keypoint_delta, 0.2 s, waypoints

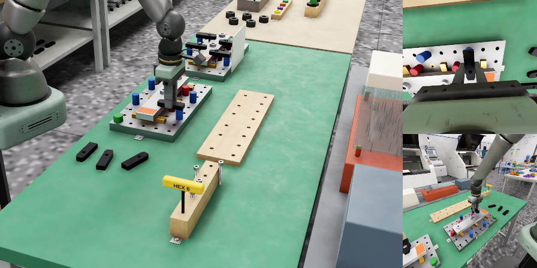R -68 653 1315, 0 100 0, -32 0 -95, 23. Base. Camera 1547, 1 50 87, 100 -3 0

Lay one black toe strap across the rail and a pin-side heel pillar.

R500501500505500513496500487 B500500500
